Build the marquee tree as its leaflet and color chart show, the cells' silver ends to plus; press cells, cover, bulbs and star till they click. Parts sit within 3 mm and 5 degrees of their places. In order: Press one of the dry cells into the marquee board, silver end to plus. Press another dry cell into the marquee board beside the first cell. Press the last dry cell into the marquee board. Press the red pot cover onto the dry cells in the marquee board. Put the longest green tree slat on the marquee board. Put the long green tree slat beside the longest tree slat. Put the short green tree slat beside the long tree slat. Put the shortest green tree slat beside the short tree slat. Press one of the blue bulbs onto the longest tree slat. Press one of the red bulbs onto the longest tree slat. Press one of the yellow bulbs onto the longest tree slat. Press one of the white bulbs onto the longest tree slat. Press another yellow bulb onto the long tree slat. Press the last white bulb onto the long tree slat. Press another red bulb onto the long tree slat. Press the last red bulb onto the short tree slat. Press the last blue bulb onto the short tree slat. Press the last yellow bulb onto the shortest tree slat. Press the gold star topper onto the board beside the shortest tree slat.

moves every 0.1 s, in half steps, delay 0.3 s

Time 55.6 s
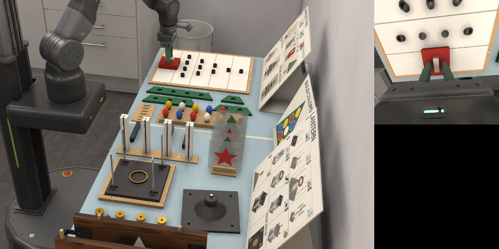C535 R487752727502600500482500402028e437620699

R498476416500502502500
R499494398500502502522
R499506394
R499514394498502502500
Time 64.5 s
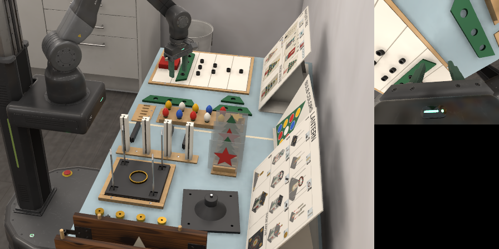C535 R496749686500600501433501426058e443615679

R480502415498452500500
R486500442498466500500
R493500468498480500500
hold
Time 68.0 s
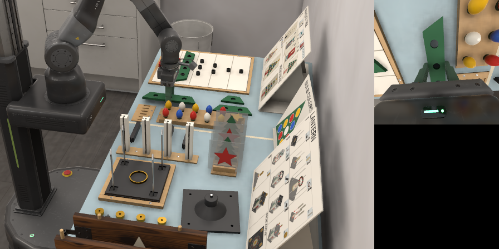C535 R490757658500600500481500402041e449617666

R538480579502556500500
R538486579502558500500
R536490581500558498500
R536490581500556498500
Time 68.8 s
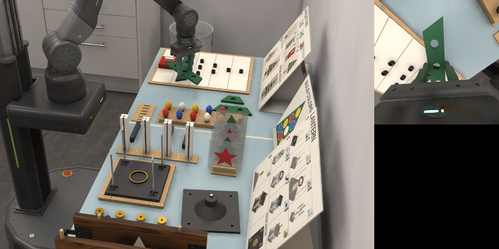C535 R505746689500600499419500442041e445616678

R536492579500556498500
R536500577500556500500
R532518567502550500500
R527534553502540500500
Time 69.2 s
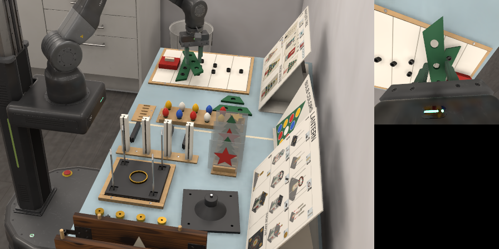C535 R513744707500600500402500482041e448621686

R513536532502524498500
R504528512
R498514500
R498504498500500500500
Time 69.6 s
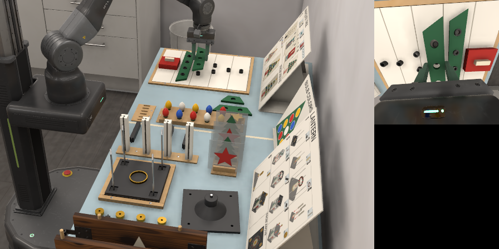C535 R520749721500600500401500515041e454628695

hold
hold
R498506498
R496516498498500502500
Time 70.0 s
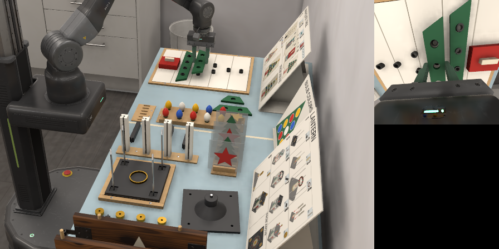C535 R520753721500600500401500517041e456631697

R496520498
R498518500
R498516500
R498514498
R498512498
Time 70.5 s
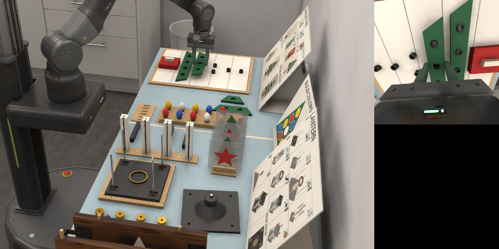C535 R520756721499600499401499517041e457633698

R498508498
hold
hold
R498502500500500500510
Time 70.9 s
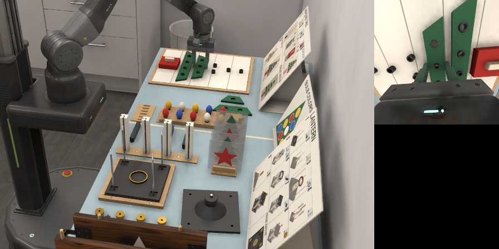C535 R520759721499600499401499517041e459634699

R498502500500500500507
hold
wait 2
R498500498
R498490498
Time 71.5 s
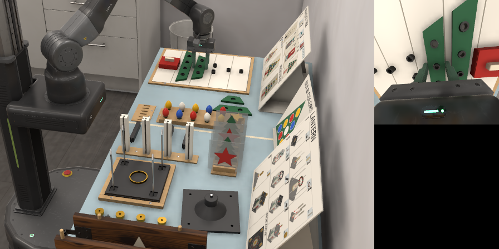C535 R520759721500600499401500517043e459635699

R498474498
R502456486500492500500
R511444464500480500500
R522450437500466500500
R532468413500450500500
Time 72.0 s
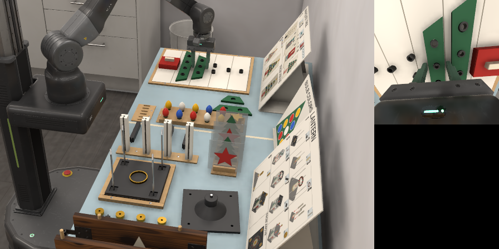C535 R520757721499600499401500517048e458633699

R537486397500440500503
R539496393500438500500
R539500393500438500500
R539502395500438500500
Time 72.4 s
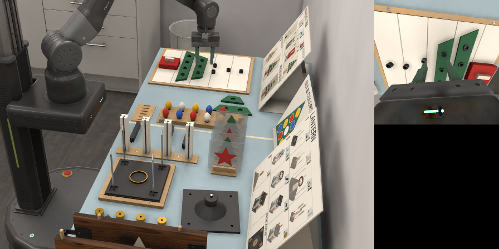C535 R524748709500600499400500492048e457629690

R537502393500438500500
R537502393500438500500
R539502393500438498500
R537502395500438498500
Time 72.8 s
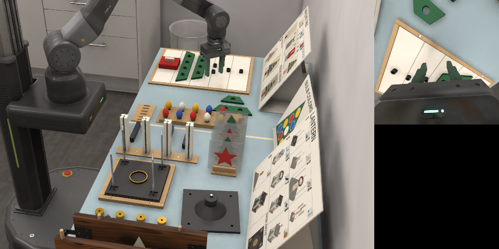C535 R533748686500600500414500448051e463629679

R537502397500440500500
R537502401498442500500
R530500417498452500500
R519500442500466500500
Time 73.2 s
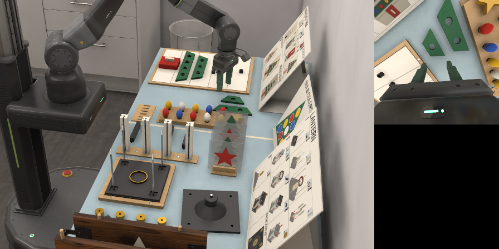C535 R542749663500600500446500416051e469632667

R509498468500480500500
hold
hold
R498500500
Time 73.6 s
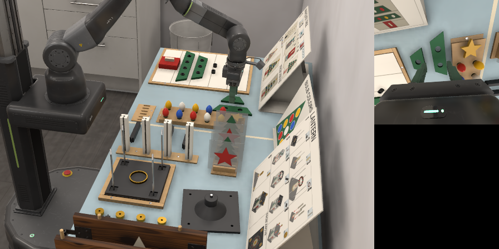C535 R549749646500600500479500402051e474636658

hold
hold
R496512502
R496526502500500498500
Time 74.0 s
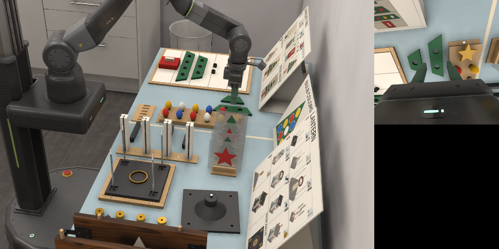C535 R549749644500600500483500402051e475637658

R496542502
R498548500
R498540500
R498524500
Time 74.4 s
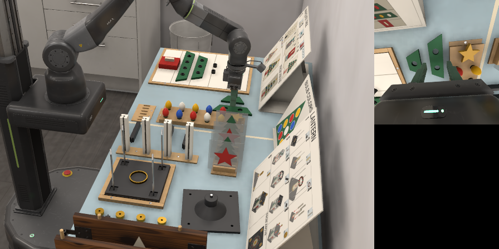C535 R549752644500600500482500402051e476638658

R498510500
hold
hold
R498498500500500500460
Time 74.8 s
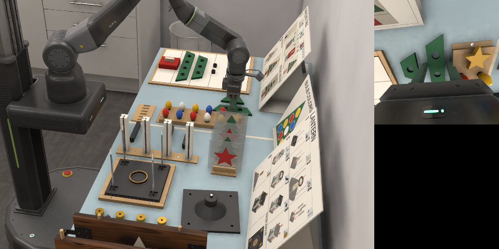C535 R549761644500600500482500402051e479642658

R498498500500500500460
R498500500500500500460
R498500500500500500460
R498500500500500500490
R498500500500500500490
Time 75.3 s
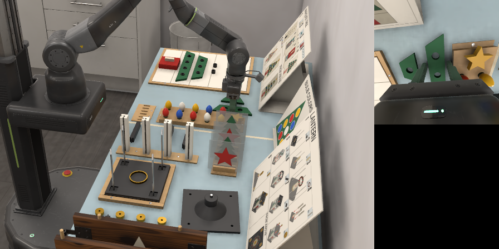C535 R549761644500600500482500402043e479642658

R498500500500500500490
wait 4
R498484500
R498468504500502500500
R493450520500514500500
R489444542500526500500
R486450570500540500500
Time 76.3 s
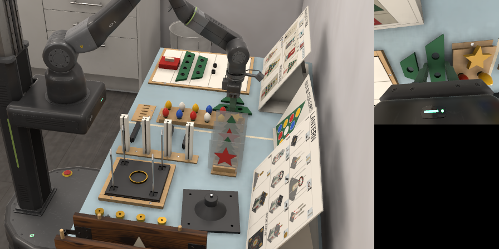C535 R549759645500600500482500402041e479642658

R482466586500552500500
R482480594500556500500
R482486594502556500500
R480490594502558500500
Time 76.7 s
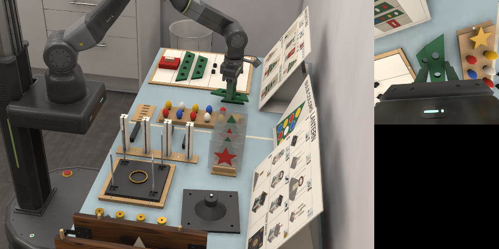C535 R546749656500600500460500409041e473635662

R480490594500558500500
R482488594500558500500
R482488594502558498500
R480488594502556498500
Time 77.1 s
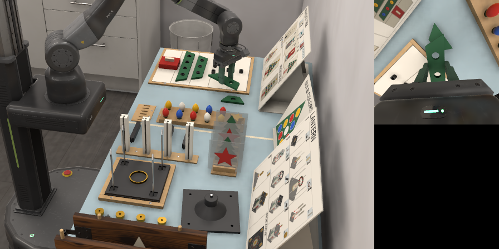C535 R543747676500600500425500434041e469633673

R480490594502556500500
R482494594502558500500
R482502590500556500500
R482518580500550500500
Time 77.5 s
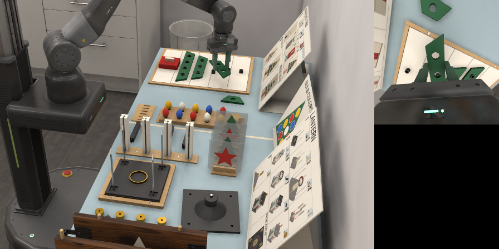C535 R539744697501600500404501471041e464632683

R484532564502540500500
R491536536502524500500
R496528514
R498516502
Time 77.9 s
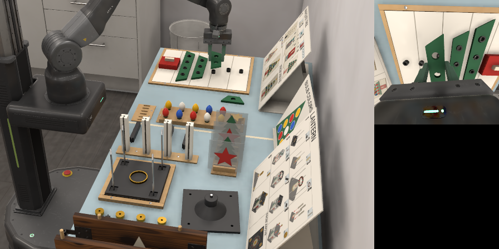C535 R535747715500600499400500510041e462634692

hold
hold
hold
hold
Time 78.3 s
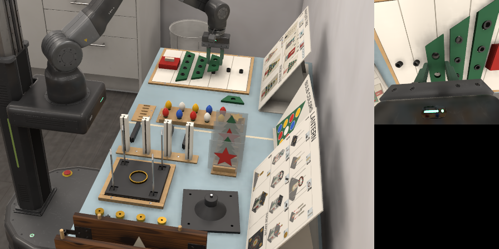C535 R534753719500600500401500517041e464638696

R498506496500502500500
R498514496
R498520498
R496518498
R496516498
R498514498
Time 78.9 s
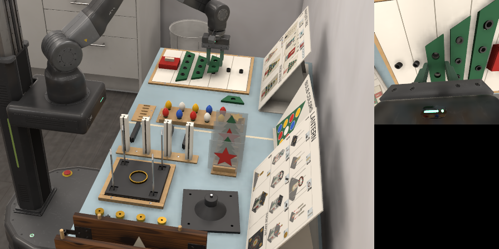C535 R535754719500600500401500517041e465638696

R498512500
R498508500
hold
R498502498
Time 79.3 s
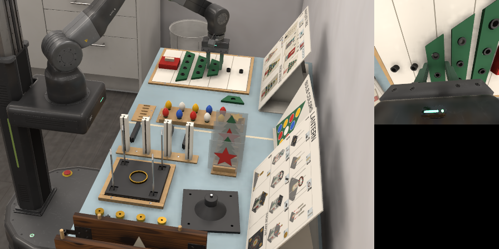C535 R534758719500600500402500517041e466640697

hold
hold
R498502498500500500510
R498502498500500500507
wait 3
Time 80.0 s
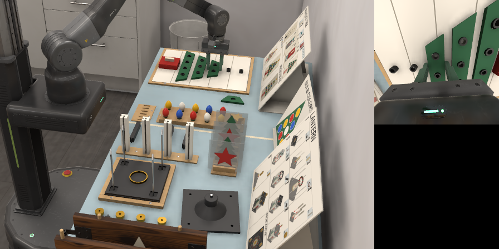C535 R534759719500600500401500517041e466641698

hold
R498488498
R498474498
R500456490500492498500
R505444472500480498500
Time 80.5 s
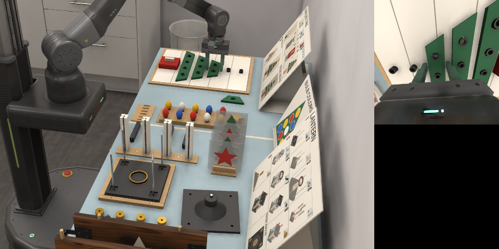C535 R534760719500600500401500517048e467641698

R511450452500464500500
R516468434500450502500
R520486424500442500510
R520496420500440500500
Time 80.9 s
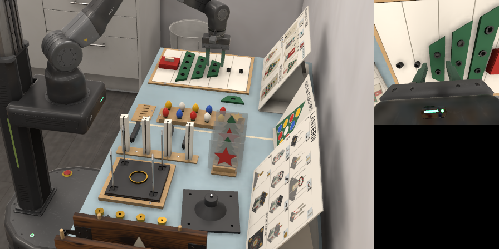C535 R535752716501600500401501510048e464637695

R520500420500440500500
R520502422500438500500
R520502422500438500500
R520502422498440500500
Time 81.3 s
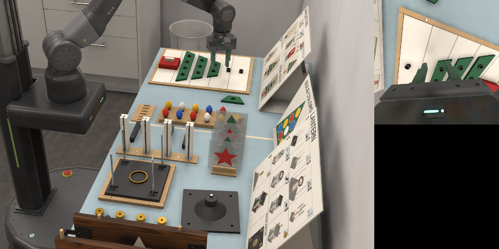C535 R539748701500600500405500470048e466634686

R520502420498440500500
R518502420500438500500
R518502422500440500500
R518500426500444498500
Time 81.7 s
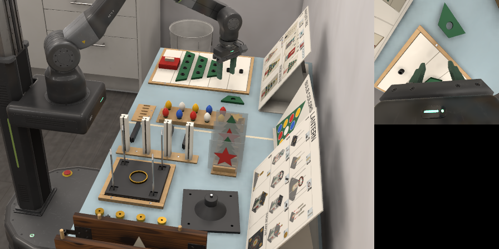C535 R544748686500600501424500435058e469635678

R516500440500452498500
R509500458500468500500
R505500478498482500500
hold
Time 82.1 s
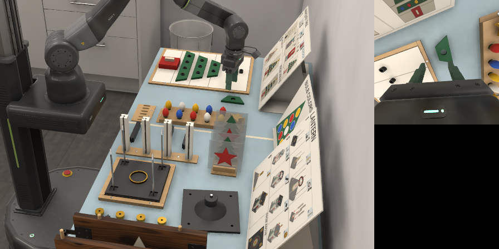C535 R548749670500600500460500408058e473636670

hold
hold
hold
R498512500
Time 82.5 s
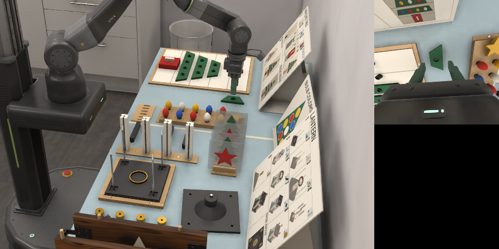C535 R550749662500600500480500402058e474637667

R498528500502498500500
R498542500
R498548500500500500500
R498540500
R498526500
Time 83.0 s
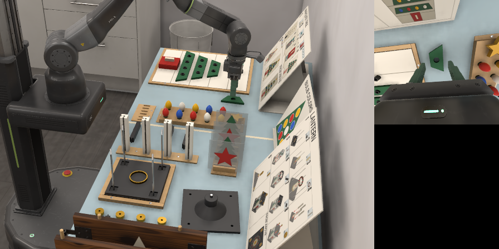C535 R550751662500600500480500402058e475639667

hold
hold
R498498498500500500460
R498500498500500500460
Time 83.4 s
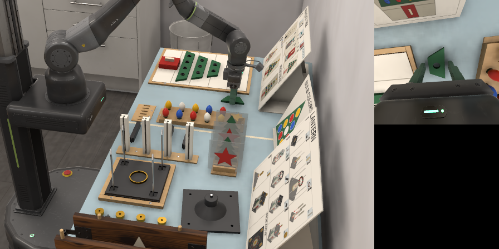C535 R550761662500600500481500402058e479643668

R498500500500500500460
hold
R498498500500500500460
R498498498500500500490
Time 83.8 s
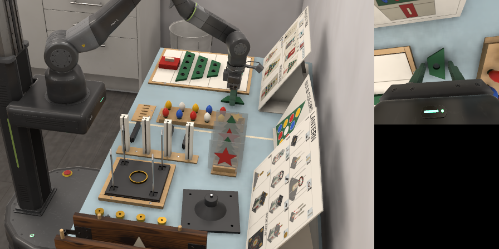C535 R550762662500600500481500402052e479643668

R498498498500500500490
R498498500500500500490
R498498500
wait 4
R498480500
R498462504500504498500
R497444522500520498500
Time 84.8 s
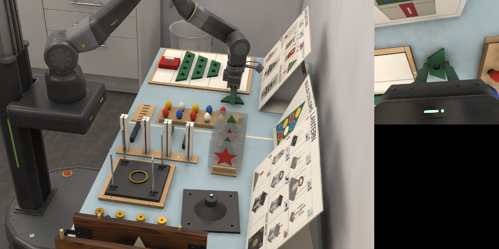C535 R550762662500600500481500402041e479644668

R497442542500536500500
R498452562500550500500
R496472572500558500500
R496482576502560500500
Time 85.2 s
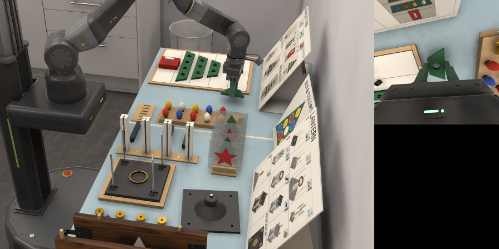C535 R550753665500600500471500404041e476640668

R496486574502562500500
R498488574502564500500
R498488576500562500500
R496488576500562500500
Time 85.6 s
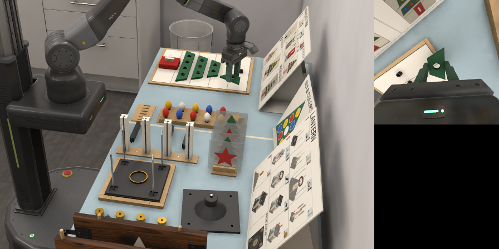C535 R550747681500600500434500425041e472637675

R496488574502562500500
R496492574502562500500
R496496572500562500500
R496512568500558500500
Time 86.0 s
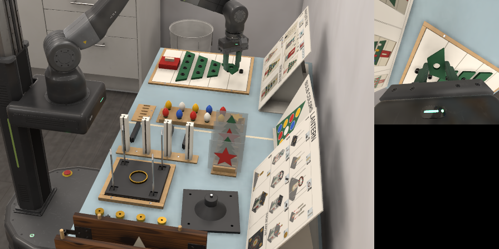C535 R550745698500600500407500464041e471638684

R497530558502548500500
R499538534502530500500
R498532512500514498500
R498518500500504498500
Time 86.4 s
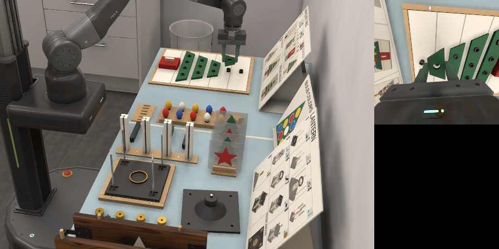C535 R549746713500600500400500507041e470642692

R498504500
hold
hold
R498508498
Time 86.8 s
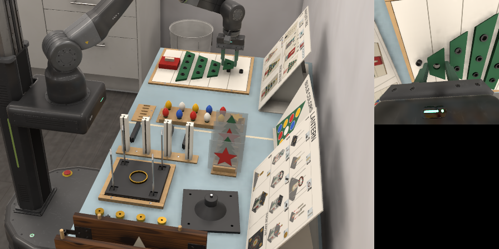C535 R549752716500600500401500517041e472646695

R498516498
R498520498
R498518500
R498516500
R498514498
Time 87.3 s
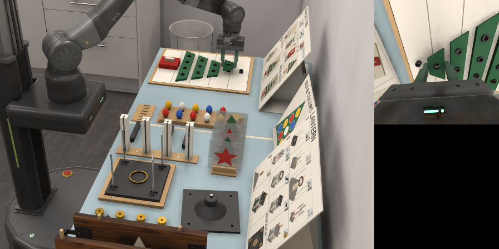C535 R549754716500600500401500516041e473647695

R498512498
R498508498
hold
R498502500
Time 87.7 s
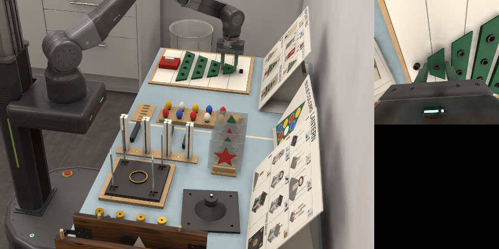C535 R549758716500600500401500516041e474649696

hold
hold
R498502498500500500510
R498502498500500500507
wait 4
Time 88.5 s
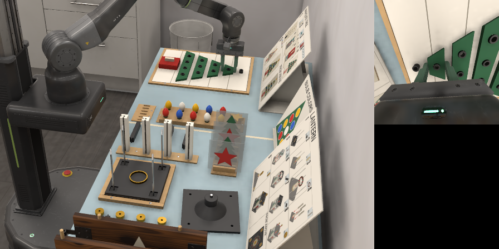C535 R549759716500600500401500516041e474649696

R498492500
R498476500
R494458488
R489444470
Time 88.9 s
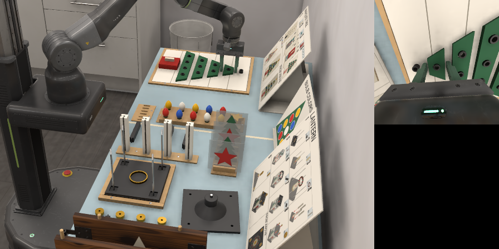C535 R549760716500600500401500516048e474650696

R483446444
R478460419
R474476405500502500488
R471488399
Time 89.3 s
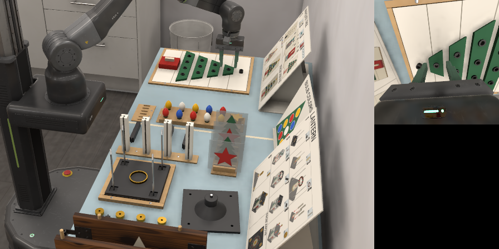C535 R548752714500600500401500516048e472644694

R471494397
R471496397
R471496397
R471494397
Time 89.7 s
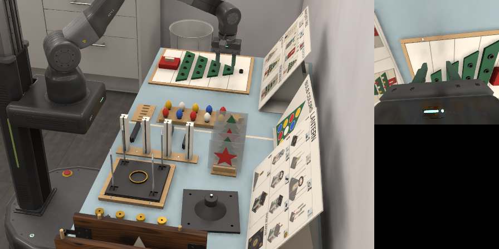C535 R543747692500600500401500517038e468635683

R471494397
R471496397
R471496397
R471496397
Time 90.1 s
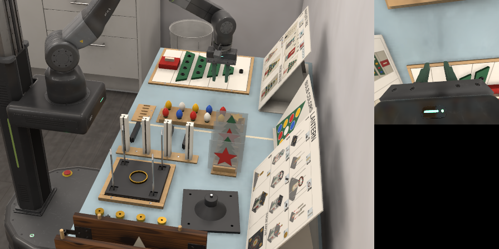C535 R537746670500600500401500517036e465629672

R471496401
R472496407
R478498423
R483498448
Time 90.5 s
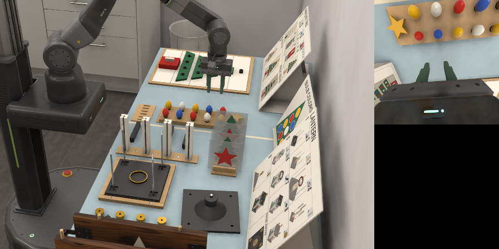C535 R531745647500600500401500517036e462625660

R491498472
hold
hold
hold
